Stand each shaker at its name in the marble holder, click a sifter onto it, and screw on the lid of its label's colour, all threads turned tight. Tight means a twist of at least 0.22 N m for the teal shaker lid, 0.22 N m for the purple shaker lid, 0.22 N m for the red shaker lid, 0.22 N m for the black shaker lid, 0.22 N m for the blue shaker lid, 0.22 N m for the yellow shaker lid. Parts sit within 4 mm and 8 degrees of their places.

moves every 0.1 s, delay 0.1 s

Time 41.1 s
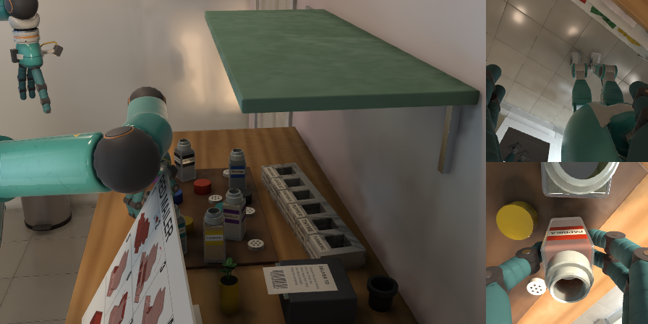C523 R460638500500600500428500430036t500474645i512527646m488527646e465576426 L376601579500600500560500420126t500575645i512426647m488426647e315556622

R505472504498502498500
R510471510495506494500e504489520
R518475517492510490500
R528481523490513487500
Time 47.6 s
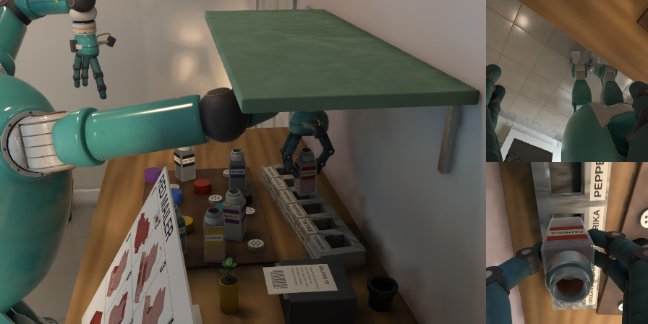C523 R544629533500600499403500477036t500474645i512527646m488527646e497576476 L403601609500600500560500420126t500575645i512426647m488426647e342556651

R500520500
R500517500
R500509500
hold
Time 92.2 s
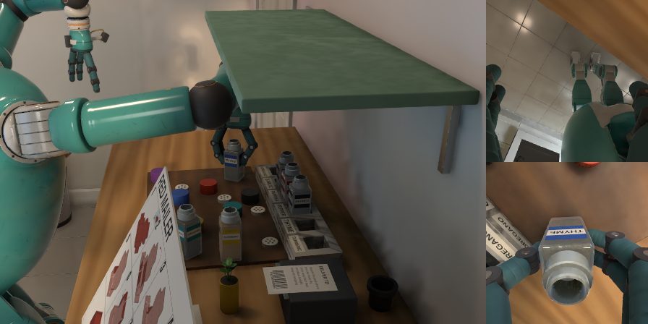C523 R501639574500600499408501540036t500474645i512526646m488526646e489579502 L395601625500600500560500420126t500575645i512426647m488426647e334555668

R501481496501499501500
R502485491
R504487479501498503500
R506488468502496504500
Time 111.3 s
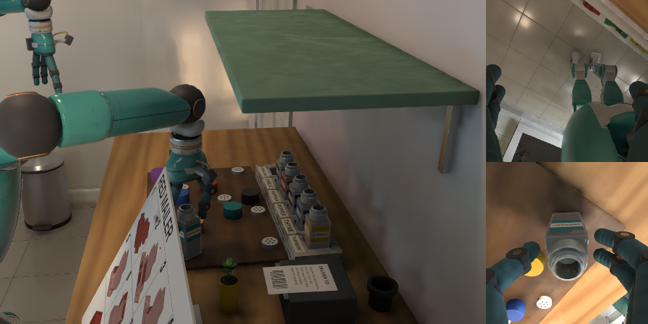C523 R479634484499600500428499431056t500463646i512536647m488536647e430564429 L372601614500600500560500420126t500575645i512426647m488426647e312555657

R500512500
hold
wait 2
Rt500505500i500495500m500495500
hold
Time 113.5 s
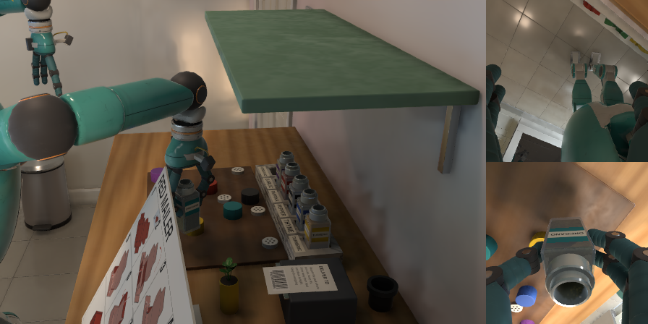C523 R478627493496600502423498436035t500474645i512527647m488527647e437566433 L372601614500600500560500420126t500575645i512426647m488426647e312555657

R499497548503508504500
R501499547503509504500
R502500542502508503500e524509529
R503501535501507502500
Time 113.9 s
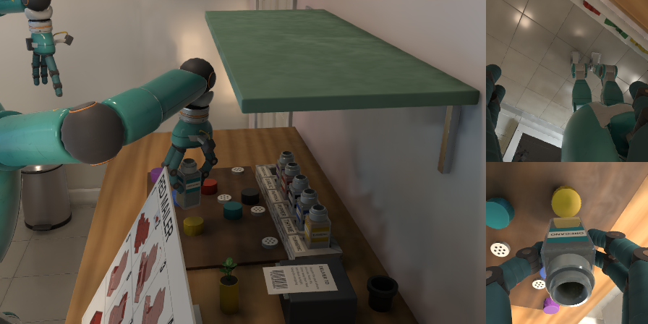C523 R478626514490599506416495446035t500474645i512527647m488527647e450573444 L372601614500600500560500420126t500575645i512426647m488426647e312555657

R503500523501505501500
R502500510
hold
R500500499
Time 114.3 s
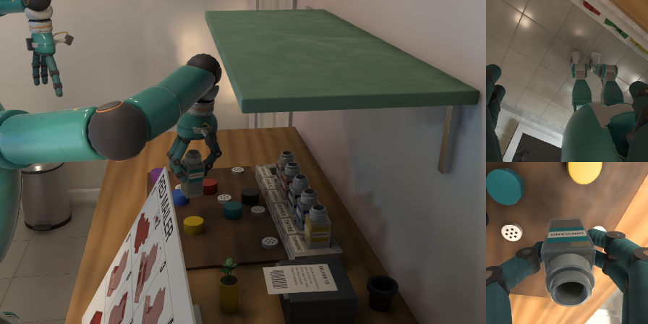C523 R479626525488599508413494452035t500474645i512527647m488526647e456575452 L372601614500600500560500420126t500575645i512426647m488426647e312555657

hold
hold
B501500500
B509499500
B524498500
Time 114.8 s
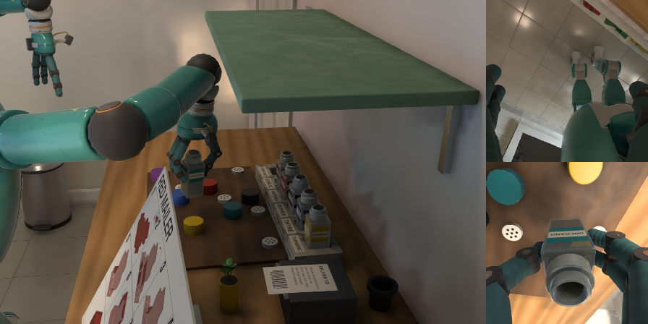C523 R479626525489599509413494452035t500474645i512527647m488526647e456575452 L372601614500600500560500420126t500575645i512426647m488426647e312555657

B539496500
R505503503500500501500 B549495500
B553495500
B549496500
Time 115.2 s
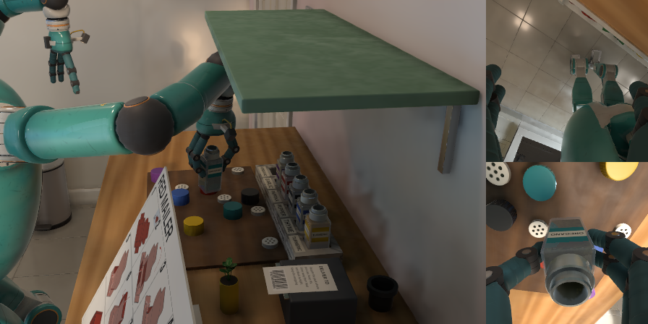C523 R492626533489599509413494452035t500474645i512527647m488526647e469575460 L385601622500600500560500420126t500575645i512426647m488426647e325555665

B538497500
B522498500
hold
hold
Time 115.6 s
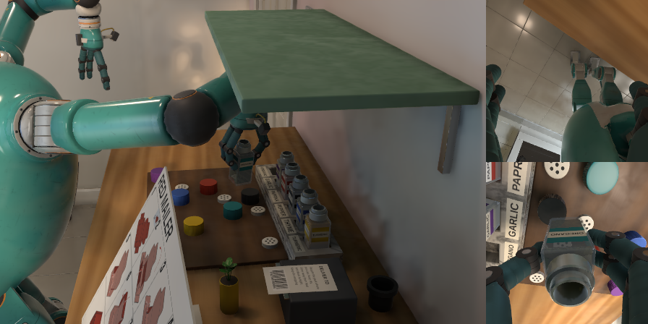C523 R508626542488599509413494452035t500474645i512527647m488526647e483575469 L401601632500600500560500420126t500575645i512426647m488426647e339555674

hold
hold
hold
hold
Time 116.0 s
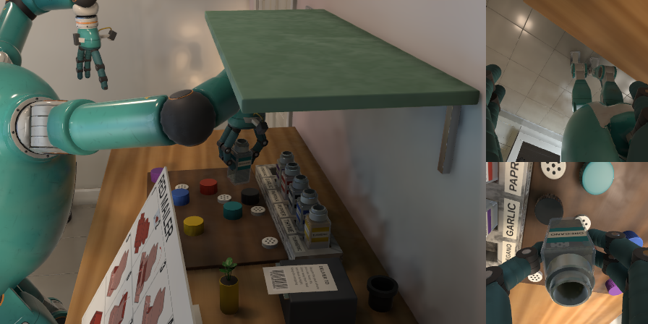C523 R506626541489599509413494452035t500474645i512527647m488527647e483575469 L399600631500600500560500420126t500575645i512426647m488426647e339555674

hold
R504500513500504499500
R512501528500509499500
R520502538498512498500
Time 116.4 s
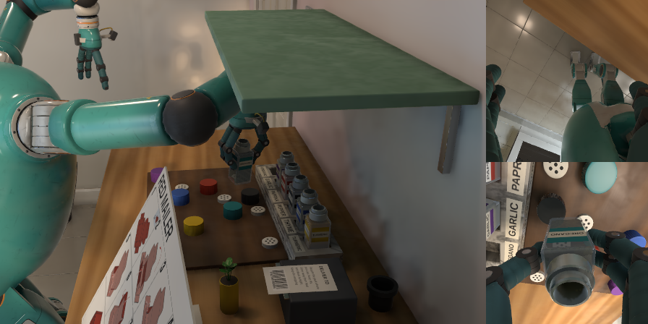C523 R507626543489599509411495454035t500474645i512527647m488526647e484575470 L399600631500600500560500420126t500575645i512426647m488426647e339555674

R528501542497514496500
R535501539496515495500
R538501531494514495500
R535501522494511496500
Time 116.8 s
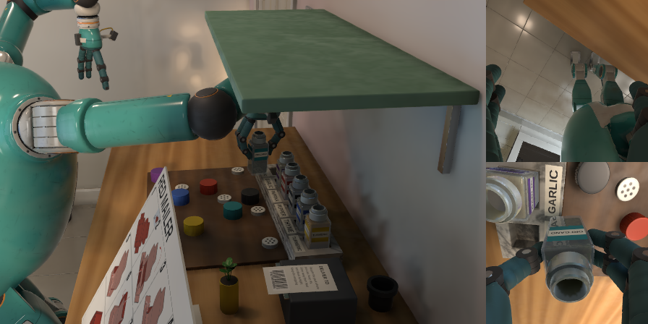C523 R519627560495600507404497473035t500474645i512527647m488527647e492579489 L399601631500600500560500420126t500575645i512426647m488426647e339555674

R528501514495508497500
R516500506497505497500
R505500501
hold
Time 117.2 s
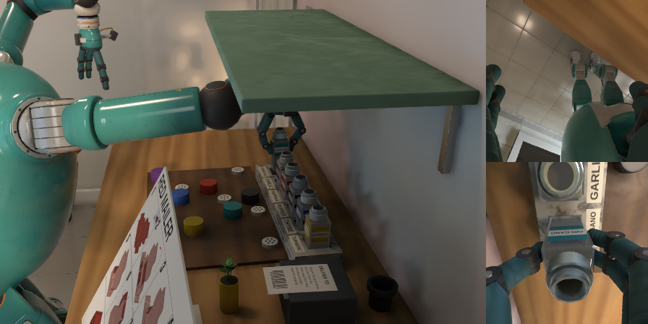C523 R531627567499600500401499485035t500474645i512527647m488527647e494580504 L399601631500600500560500420126t500575645i512426647m488426647e339555674

Rt500532486i500472489
R500500500501499500500
R500504501504500501500
R500508501506500501500
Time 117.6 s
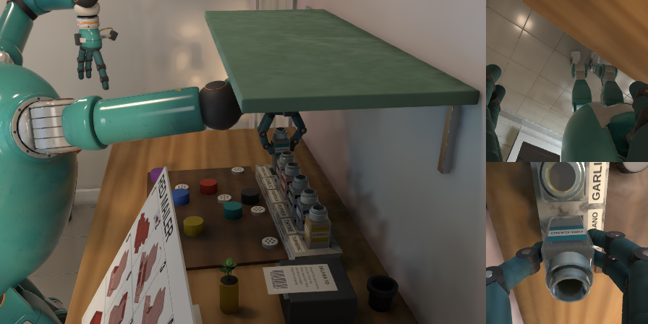C523 R531627567500600500401500485035t500474645i512527647m488526647e494580503 L399601631500600500560500420126t500575645i512426647m488426647e339555674

R501513500505500501500
R500517500
R500517501
R500514501
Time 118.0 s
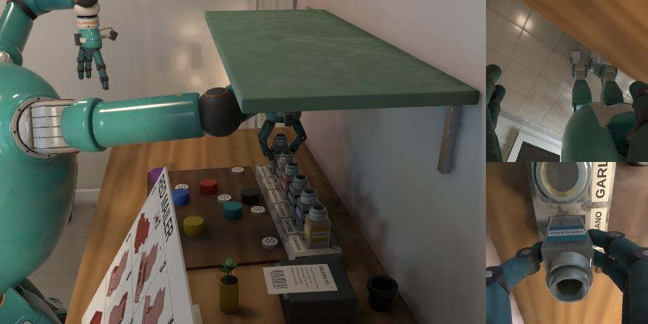C523 R531633567499600506401500485035t500474645i512527647m488526647e494583500 L399601631500600500560500420126t500575645i512426647m488426647e339555674

R500507500
hold
R500500500
hold
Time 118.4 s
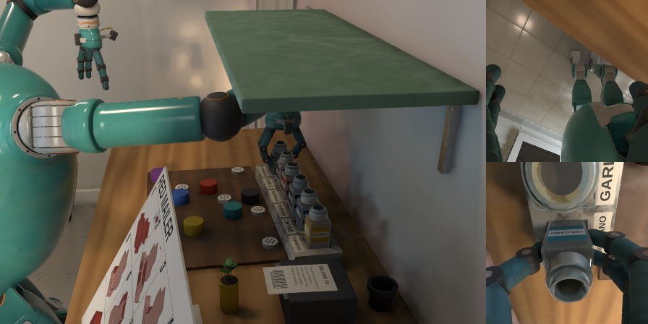C523 R531637567499600506401500485035t500474645i512527646m488526647e494585500 L399601631500600500560500420126t500575645i512426647m488426647e339555674

hold
R500501500
R500502500
hold
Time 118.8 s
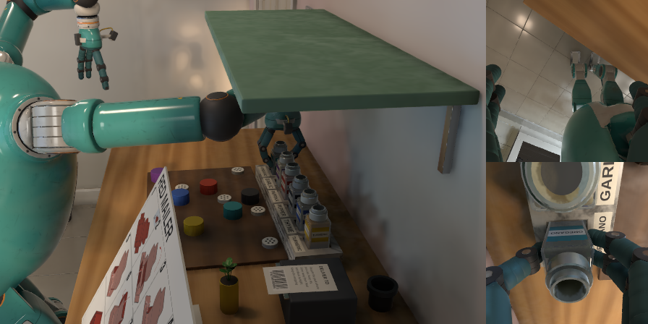C523 R531637567499600506401500485035t500474645i512526646m488526647e494585500 L399601631500600500560500420126t500575645i512426647m488426647e339555674

hold
R500501500t500525491i500479493m500479493
R500499500t500509497i500493498m500492498
Rt500499500i500501500m500501500
R499498500t500498500i500502500m500502500
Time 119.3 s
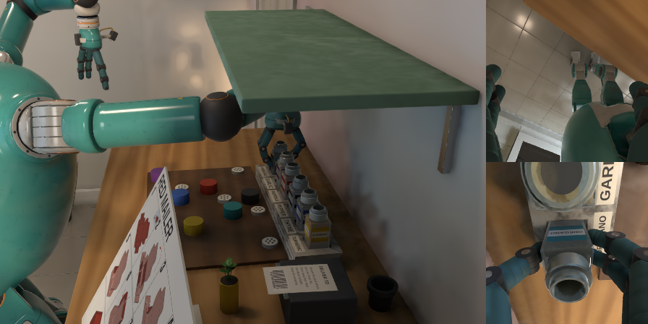C523 R531637567499600506401500485036t500473645i512527646m488527647e494585500 L399601631500600500560500420126t500575645i512426647m488426647e339555674

Rt500497500i500503500m500503500
R500496500t500497500i500504500m500504500
R500489500498500500500t500492500i500507500m500507500
R500482501495500499500t500494500
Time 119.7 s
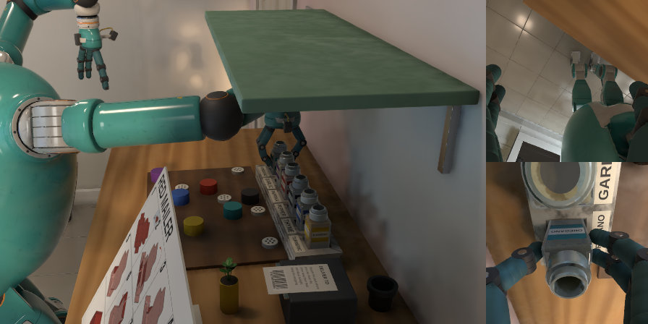C523 R531635567499600506401500485045t500469645i512531647m488531647e494584500 L399601631500600500560500420126t500575645i512426647m488426647e339555674

R500481502495499499500
R500485504497500499500
R499490508498500500500
R498495513e499493514
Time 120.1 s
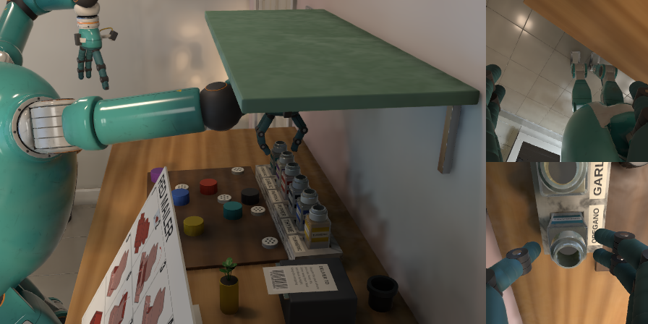C523 R531628569500600501401500485055t500464645i512536647m488535647e494581504 L399601631500600500560500420126t500575645i512426647m488426647e339555674

R496498518e499496515
R493501522
R488505520
R483509514
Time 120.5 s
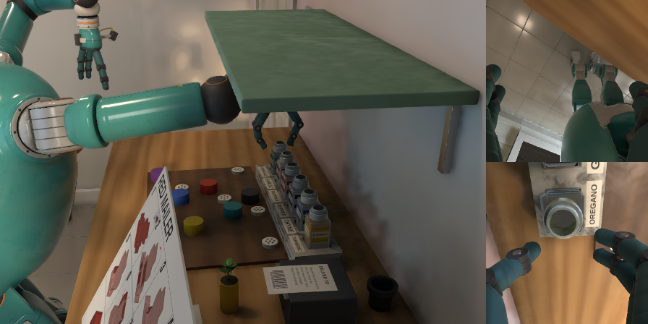C523 R528628577500600500401499485055t500464645i512536647m488536647e494580511 L399601631500600500560500420126t500575645i512426647m488426647e339556674

R475516507
R469520501
R471519496
R479515494
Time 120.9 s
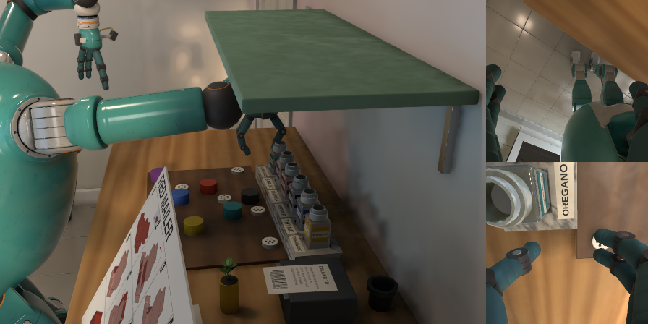C523 R517635579500600500401500485055t500464645i512536647m488536647e494582510 L399601631500600500560500420126t500575645i512426647m488426647e339555674

R490508496
R497503499
hold
R500500500
Rt500499500
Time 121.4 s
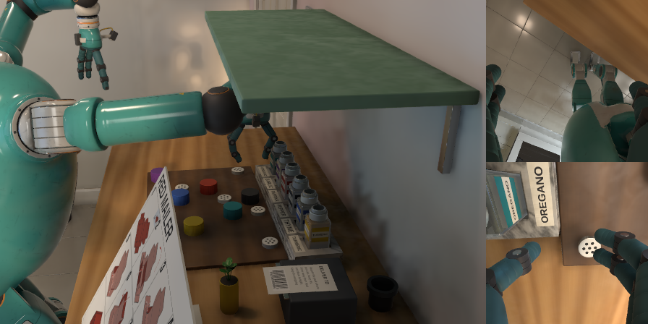C523 R513638578500600500401500485055t500464645i512536647m488536647e495584506 L399601631500600500560500420126t500575645i512426647m488426647e339555674

Rt500494502i500506501m500506501
Rt500485504i500518503m500518503
Rt500470502i500525502m500528502
Rt500471499i500531498m500527499
Rt500477497m500522497
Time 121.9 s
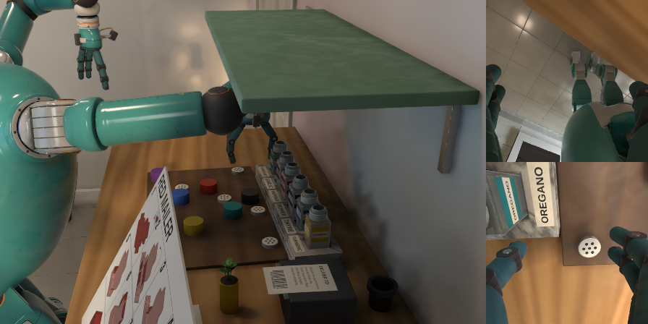C523 R513638578500600500401500485098t500442649i512556649m488557650e495584506 L399601631500600500560500420126t500575645i512426647m488426647e339555674

Rt500488497
Ri500505499
hold
R499499501t500504500i500495501m500496500
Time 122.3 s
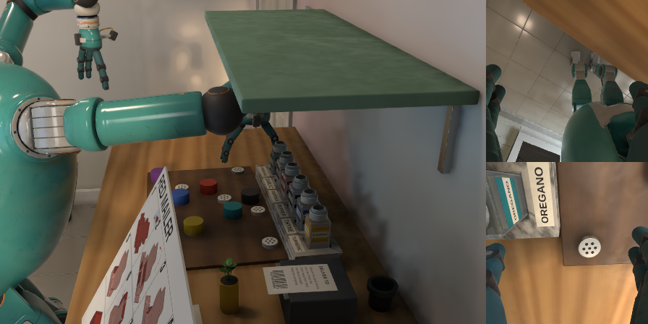C523 R513638578500600500401500485126t500425646i512574646m488574647e495584506 L399601631500600500560500420126t500575645i512426647m488426647e339555674

R491497507500497500500t500512500i500487500m500488500
R483495513500494500500t500512500
R481500513500493500500t500510499i500490499m500490499
R482508509500494500500t500507499i500489499m500490499
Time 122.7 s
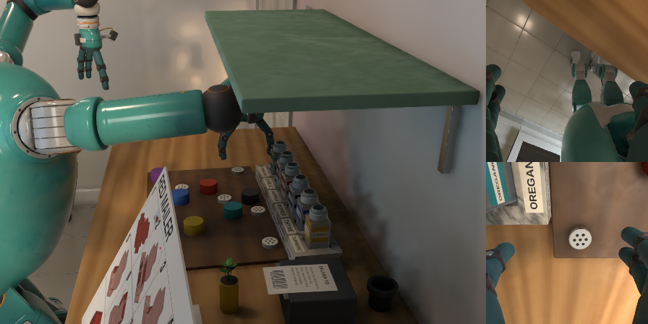C523 R508636582500600500402500479108t500437646i512561647m488563647e495583508 L399601631500600500560500420126t500575645i512426647m488426647e339555674

R488517505500496500500t500505500i500488500m500489500
R494519502t500505500i500487500m500488500
R498513501t500506500i500487495m500488498
Rt500508500i500488491m500488494
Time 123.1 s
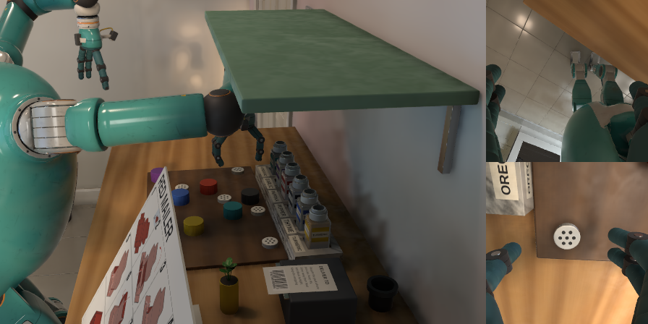C523 R504643584500600500403500474087t500444646i512547646m488549647e495586510 L399601631500600500560500420126t500575645i512426647m488426647e339556674

Rt500509500i500486485m500487488
Rt500509498i500489489m500488486
Rt500509494i500491493m500489490
Rt500509491i500497498m500497495
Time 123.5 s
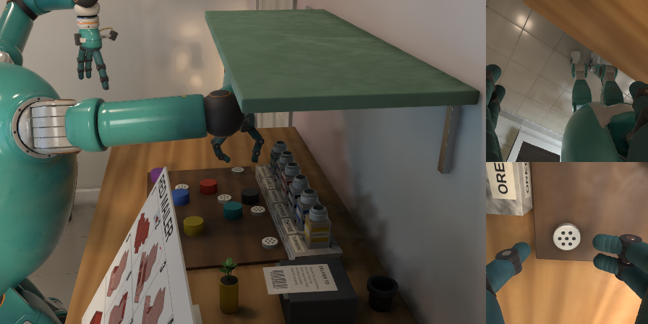C523 R504643584500600500403500474059t500455645i512530632m488532633e495587510 L399601631500600500560500420126t500575645i512426647m488426647e339555674

Rt500511487i500497499m500498498
Rt500511489m500497500
Rt500509493m500497500
Rt500504502i500496499m500496499
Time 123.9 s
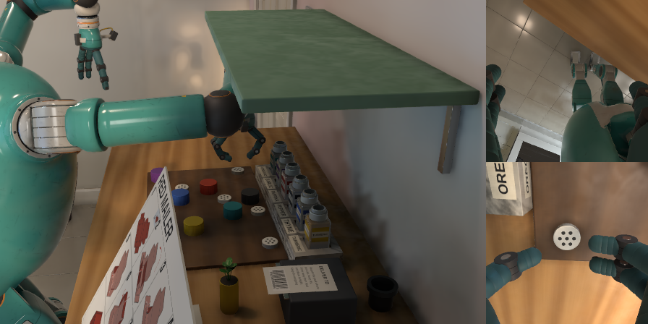C523 R504643584500600500403500474042t500469631i512527630m488528631e495587510 L399601631500600500560500420126t500575645i512426647m488426647e339555674

Rt500494504i500499500m500499500
Rt500499499
Rt500501497i500502501
hold
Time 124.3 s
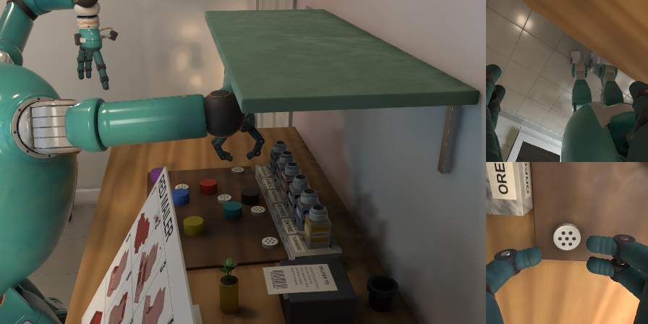C523 R504643584500600500403500474040t500468631i512525630m488526630e495587510 L399601631500600500560500420126t500575645i512426647m488426647e339555674

Rt500502499i500501500
R500504500t500503500
R501515500t500502500
R501524500
R501525500
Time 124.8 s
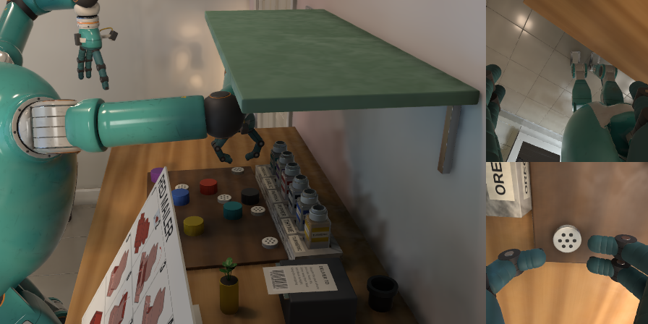C523 R504646584500600500403500474037t500472630i512527631m488526631e495588510 L399601631500600500560500420126t500575645i512426647m488426647e339555674

R500521500
R500511500
hold
R500504500499500500500
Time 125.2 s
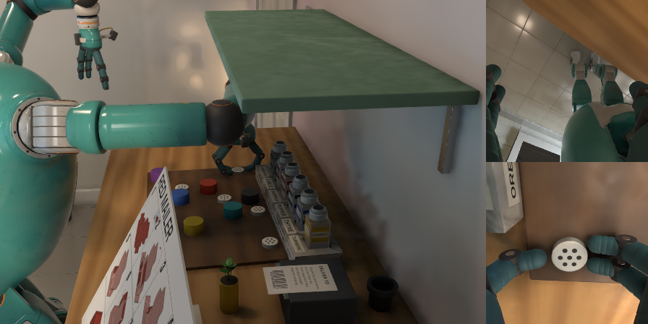C523 R504654584500600500403500474037t500472629i512526630m488526630e495592510 L399600631500600500560500420126t500575645i512426647m488426647e339555674

hold
Ri500500501
R499503500t500504501i500496501m500496501
R500501500
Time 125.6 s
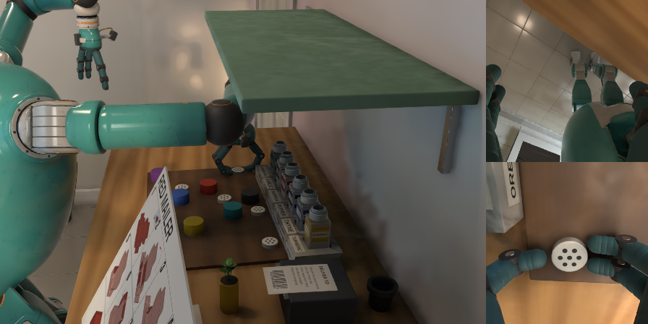C523 R504654584500600500403500474037t500472629i512526630m488526630e495592510 L399601631500600500560500420126t500575645i512426647m488426647e339555674

R500500500500500500500t500504500i500495500m500495500
Rt500503500i500495500m500495500
Rt500503500i500495500m500495500
Rt500502499i500497499m500497499
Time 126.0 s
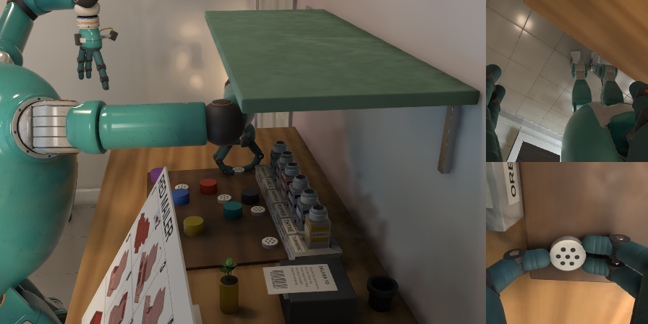C523 R504654584501600500403501474028t500476630i512521631m488521631e495592510 L399601631500600500560500420126t500575645i512426647m488426647e339556674

Rt500510495i500492496m500492496
Rt500517489i500486492m500486492
Rt500516491m500487493
Rt500517491i500485493m500485493
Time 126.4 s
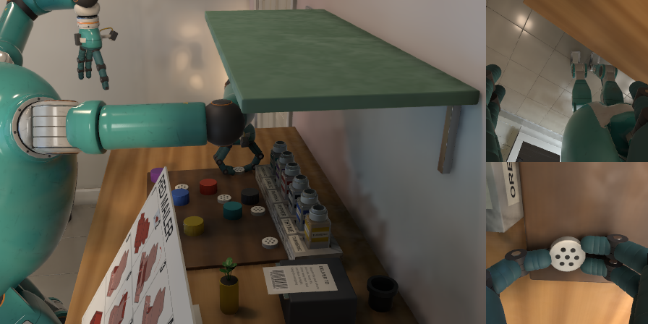C523 R504654584500600500403500474025t500478628i512520630m488520630e495592510 L399601631500600500560500420126t500575645i512426647m488426647e339555674

Rt500514495
hold
R500496500t500513495m500486493
R500485499500498500500t500512495i500486493
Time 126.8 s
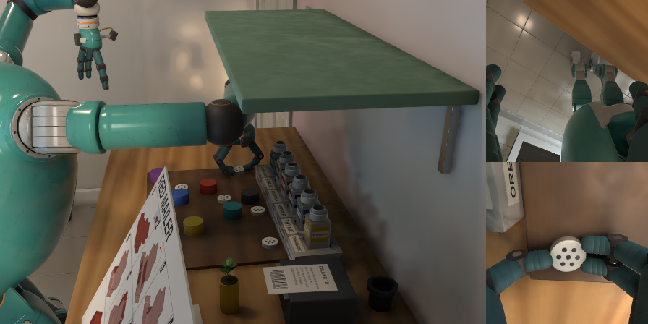C523 R504653584500600500403500474024t500479627i512520631m488520631e495591510 L399601631500600500560500420126t500575645i512426647m488426647e339555674

R501476497499494499500t500512496i500487493m500487494
R503476494498488499500t500511496m500488494
R504479491497480499500i500488494
R506481487496472499500t500511496e499487493
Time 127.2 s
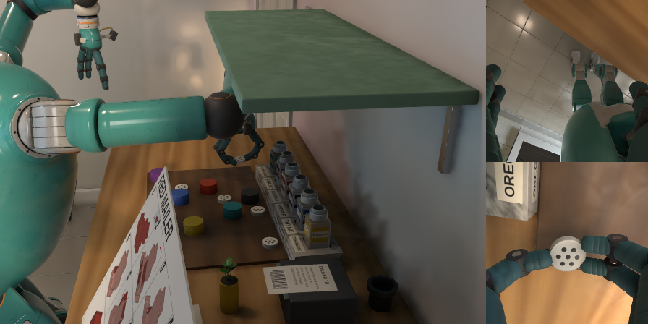C523 R505644582502600498408501462024t500479628i512520631m488519631e495588510 L399601631500600500560500420126t500575645i512426647m488426647e339555674

R507482484496466498500t500510497m500489495e499487491
R508484482496464497500e499490488
R508485483496463496500e498490485
R508485484497463496500i500489494m500490495
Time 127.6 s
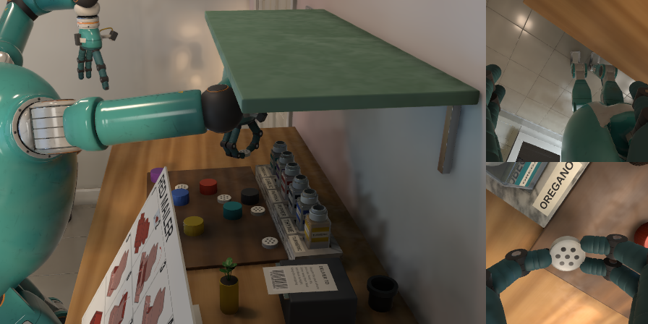C523 R508637575508600494438500422025t500478629i512520631m488519631e494583506 L399601631500600500560500420126t500575645i512426647m488426647e339556674

R509486484498463496500t500510496
R509488484499463496500
R510488486499463495500
R512490487500463495500
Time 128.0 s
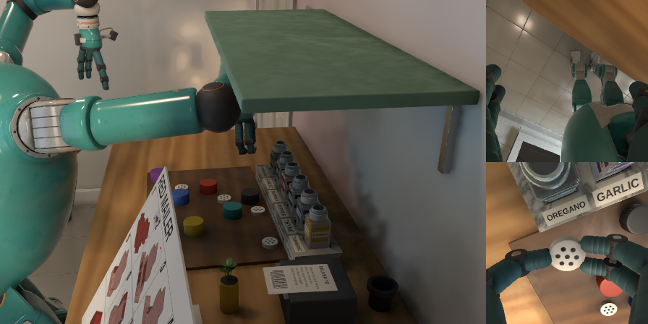C523 R512630568517599498489500401025t500478629i512520631m488519631e493579497 L399601631500600500560500420126t500575645i512426647m488426647e339555674

R514491489501463496500
R515492490502462496500
R516493492502462496500
R517495493503463497500e493497479
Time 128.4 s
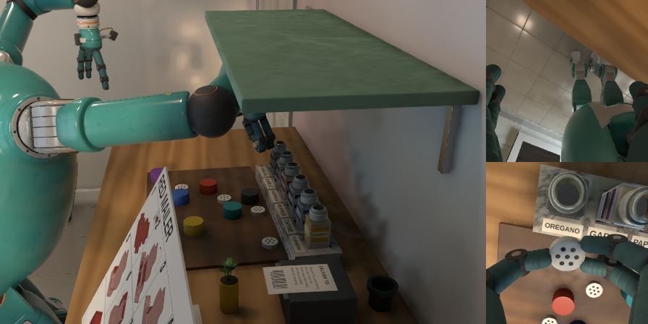C523 R519626563522597510544500410025t500478629i512520631m488519631e491578487 L399601631500600500560500420126t500575645i512426647m488426647e339555674

R517495495503466497500
R514496496503472498500
R510498498502480499500
R505499499501490499500
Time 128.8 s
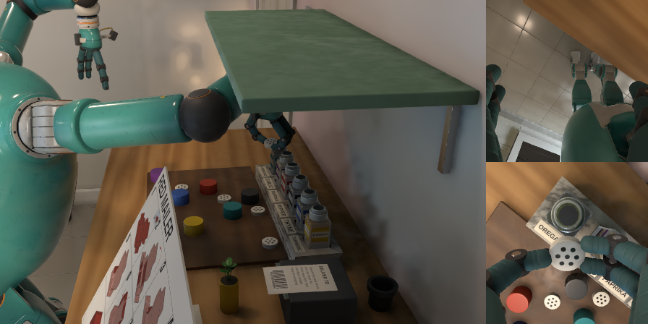C523 R525624562518596523579500439025t500478629i512520631m488519631e489577480 L399601631500600500560500420126t500575645i512426647m488426647e339555674

hold
hold
hold
R505501508
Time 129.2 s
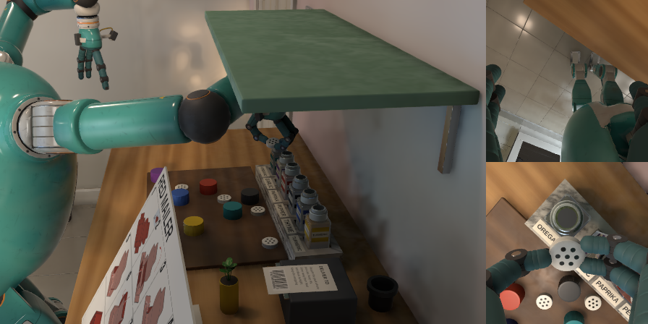C523 R526624561517595525582500443025t500478629i512520631m488519631e488578479 L399601631500600500560500420126t500575645i512426647m488426647e339555674

R510502515
R512502516
R510501513499500501500
R506501508496500503500
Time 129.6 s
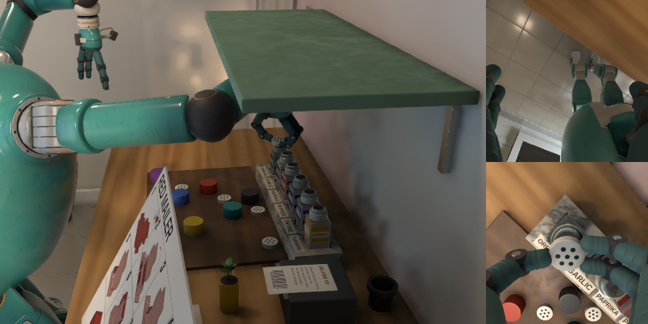C523 R530625567517596524582500443025t500478629i512520631m488519631e490579484 L399601631500600500560500420126t500575645i512426647m488426647e339555674

R502502503492500505500
R501503501488500508500
R501503502486500509500
R501504502488500507500
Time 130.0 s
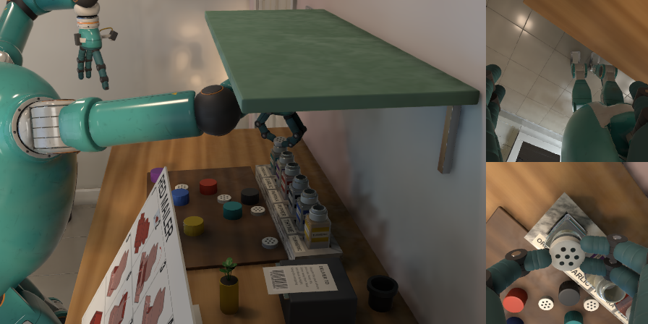C523 R531626568507599511582501443025t500478629i512520631m488519631e493580494 L399601631500600500560500420126t500575645i512426647m488426647e339555674

R500504501491500505500t500509497
R500503500495500503500
hold
hold
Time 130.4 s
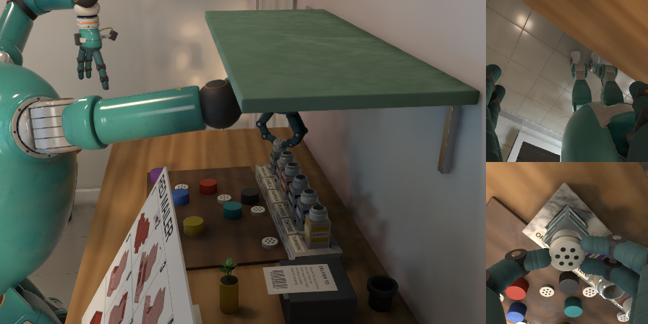C523 R531627568500600500582500443025t500478629i512520630m488519630e494580505 L399601631500600500560500420126t500575645i512426647m488426647e339555674

R500501500t500508498i500492496m500492497
Rt500503499i500497499m500497499
Rt500499500i500501500m500501500
R500501500t500498500i500502500m500502500
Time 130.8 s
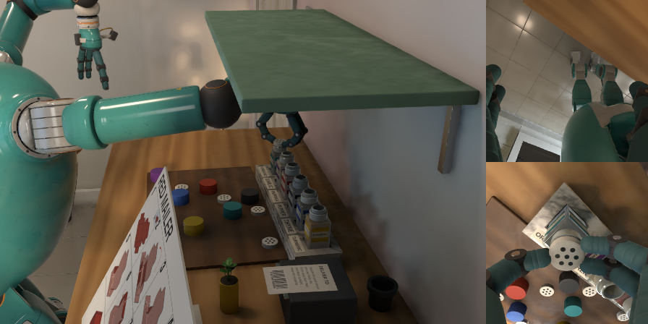C523 R531627568500600500582500443026t500477630i512520630m488519631e494580505 L399601631500600500560500420126t500575645i512426647m488426647e339555674

Rt500497500i500504500m500504500
R500500500499500499500t500496500i500505500m500504500
R499499501496500494500t500496500i500505500m500506500
R498497502492500488500t500498500m500504500
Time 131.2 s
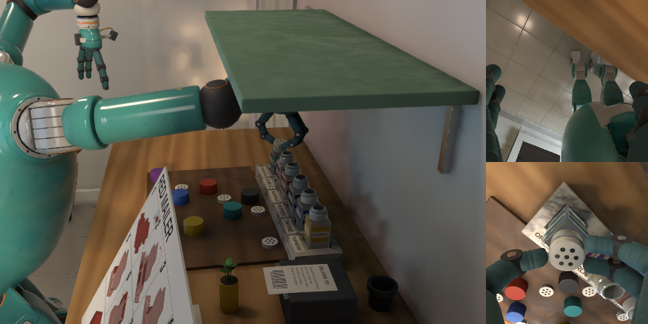C523 R531627568502600498582498443034t500473630i512524631m488523631e494580505 L399601631500600500560500420126t500575645i512426647m488426647e339555674

R497497502490500485500
R496498503490500485500t500501500
R492499505494500491500
R489499508498500497500
